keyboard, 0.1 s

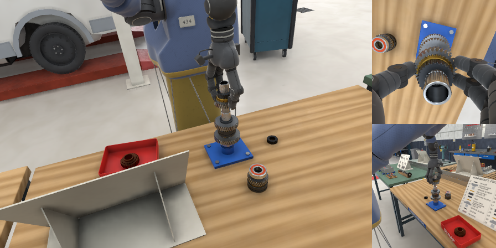R 68 400 675, 0 100 -1, -39 1 92, 55, tips 0 -39 176, 15 39 178, -15 39 178. Base. Camera 631, -8 58 81, 99 13 0

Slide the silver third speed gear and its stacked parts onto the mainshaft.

> f7 x15
